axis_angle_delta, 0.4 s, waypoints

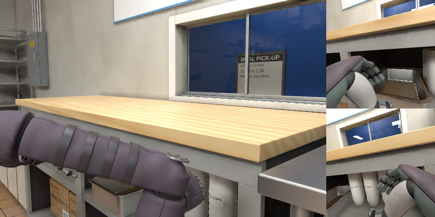R 524 -359 242, 36 75 -55, 91 -15 40, 48, tips 15 10 140, 21 73 140, 4 74 141, -12 74 136, -27 77 121. L 502 136 195, 66 -28 -70, -71 -53 -46, 48, tips 15 -10 140, 21 -73 140, 4 -73 141, -12 -74 136, -27 -77 121. Camera 54 -863 537, 66 74 -11, 75 -66 -1

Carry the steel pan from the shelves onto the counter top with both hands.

right position: 3.8 14.9 -4.4; rotation: -0.70 -0.21 0.69 16.3; gripper: 4.8; thumb: 0.0 -0.1 0.0; index: 0.0 0.0 0.0; middle: 0.0 0.0 0.0; ring: 0.0 0.0 0.0; little: 0.0 -0.1 0.0
left position: 5.2 -0.8 -5.9; rotation: 0.92 -0.12 -0.36 28.9; gripper: 4.8; thumb: 0.0 0.0 0.0; index: 0.0 0.0 0.0; middle: 0.0 0.0 0.0; ring: 0.0 0.0 0.0; little: 0.0 0.1 0.0
